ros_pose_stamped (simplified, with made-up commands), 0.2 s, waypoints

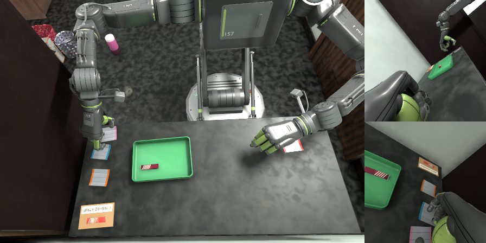R 457 -491 827, -9 5 -100, 96 -28 -10, 37, tips 15 11 112, 15 82 113, 6 44 74, -10 40 66, -21 39 59. L 502 4 818, 19 -56 -80, -25 76 -60, 0, tips 21 -44 80, 18 -48 125, 6 -43 74, -10 -40 67, -22 -39 60. Base. Camera 754 -172 1512, -45 -8 -89, 0 100 -9
right_pose: {position: {x: 0.4567, y: -0.4909, z: 0.8265}, orientation: {x: -0.799, y: -0.599, z: 0.021, w: 0.045}}
right_gripper: {position: 0.0366}
right_thumb: {thumb_x: 0.0152, thumb_y: 0.0114, thumb_z: 0.1124}
right_index: {index_x: 0.0149, index_y: 0.0823, index_z: 0.1133}
right_middle: {middle_x: 0.0063, middle_y: 0.0438, middle_z: 0.0744}
right_ring: {ring_x: -0.0097, ring_y: 0.0405, ring_z: 0.0658}
right_little: {little_x: -0.0211, little_y: 0.0390, little_z: 0.0593}
left_pose: {position: {x: 0.5022, y: 0.0044, z: 0.8177}, orientation: {x: -0.153, y: 0.937, z: -0.310, w: 0.052}}
left_gripper: {position: 0.0000}
left_thumb: {thumb_x: 0.0211, thumb_y: -0.0439, thumb_z: 0.0803}
left_index: {index_x: 0.0175, index_y: -0.0480, index_z: 0.1246}
left_middle: {middle_x: 0.0059, middle_y: -0.0435, middle_z: 0.0742}
left_ring: {ring_x: -0.0099, ring_y: -0.0400, ring_z: 0.0665}
left_little: {little_x: -0.0224, little_y: -0.0385, little_z: 0.0598}
base: {forward: 0.0000, left: 0.0000, turn_left: 0.000}

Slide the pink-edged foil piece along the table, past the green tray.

right_pose: {position: {x: 0.4404, y: -0.5117, z: 0.8259}, orientation: {x: -0.815, y: -0.576, z: 0.033, w: 0.056}}
right_gripper: {position: 0.0369}
right_thumb: {thumb_x: 0.0147, thumb_y: 0.0116, thumb_z: 0.1127}
right_index: {index_x: 0.0156, index_y: 0.0819, index_z: 0.1133}
right_middle: {middle_x: 0.0063, middle_y: 0.0438, middle_z: 0.0745}
right_ring: {ring_x: -0.0098, ring_y: 0.0403, ring_z: 0.0652}
right_little: {little_x: -0.0213, little_y: 0.0394, little_z: 0.0589}
left_pose: {position: {x: 0.5020, y: 0.0037, z: 0.8178}, orientation: {x: -0.153, y: 0.937, z: -0.310, w: 0.052}}
left_thumb: {thumb_x: 0.0210, thumb_y: -0.0445, thumb_z: 0.0802}
left_index: {index_x: 0.0176, index_y: -0.0476, index_z: 0.1248}
left_middle: {middle_x: 0.0059, middle_y: -0.0435, middle_z: 0.0741}
left_ring: {ring_x: -0.0099, ring_y: -0.0400, ring_z: 0.0664}
left_little: {little_x: -0.0224, little_y: -0.0386, little_z: 0.0597}
base: {forward: 0.0000, left: -0.0001, turn_left: 0.000}
